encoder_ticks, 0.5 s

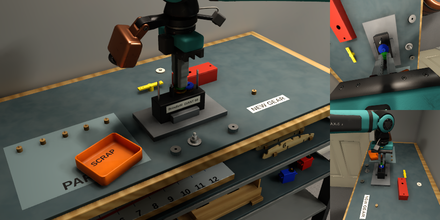R joints -35 10 86 0 83 -57, 636 406 111, 0 0 -100, -100 -4 0, 10. Camera 6 755 520, 74 -36 -56, -45 -89 -2
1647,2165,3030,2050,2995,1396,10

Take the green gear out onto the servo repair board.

1660,2190,2970,2050,3031,1383,0
